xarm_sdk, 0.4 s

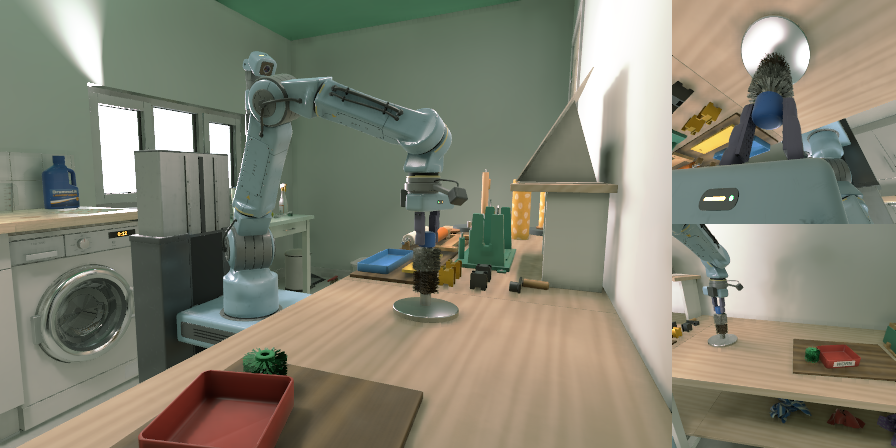R 547 -89 970, 0 0 -100, -39 -92 0, 30. Camera 748 -856 1091, -45 89 -12, 89 45 0
arm.set_servo_cartesian([547.1, -89.4, 970.1, 179.9, -0.3, -22.8])
arm.set_gripper_position(359)

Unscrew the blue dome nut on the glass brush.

arm.set_servo_cartesian([547.7, -89.5, 970.2, 179.6, -0.7, -23.3])
arm.set_gripper_position(491)
